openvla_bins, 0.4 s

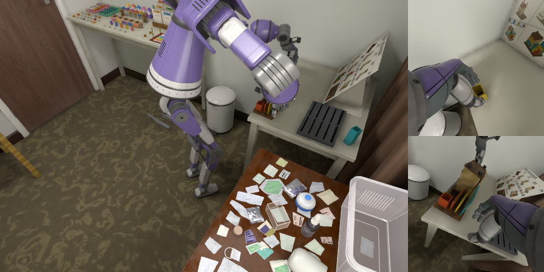R 339 -112 1091, 4 67 74, 61 -60 51, 39, tips 15 20 124, 24 73 125, 6 74 125, -10 40 66. L 520 -420 1394, 14 85 51, -61 48 -63, 41, tips 15 -19 124, 24 -75 125, 7 -76 125, -10 -40 66. Base. Camera 1590, -3 -68 -74

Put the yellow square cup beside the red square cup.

128 128 128 128 128 128 103 128 128 128 128 128 128 128 128 128 128 128 128 129 135 137 128 128 128 80 128 125 128 128 132 128 128 132 128 128 128 129 128 128 128
